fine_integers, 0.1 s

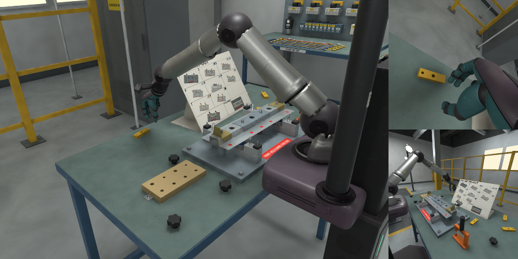R 725 107 71, -2 -2 -100, 99 -12 -2, 38, tips 15 21 124, 23 73 125, 6 73 125, -10 40 66, -22 39 60. Base. Camera -243 794 591, 64 -62 -45, -71 -71 -4
72524,10746,7080,-23529,-20805,378,3780,1510,2052,12448,2350,7325,12542,621,7339,12535,-1010,4023,6604,-2163,3907,5966,0,0,0

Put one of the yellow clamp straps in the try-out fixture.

77201,13087,5059,-20430,-23905,-94,3828,1521,2027,12450,2348,7372,12587,619,7380,12553,-1015,4052,6597,-2055,3904,5969,-6,1,-3
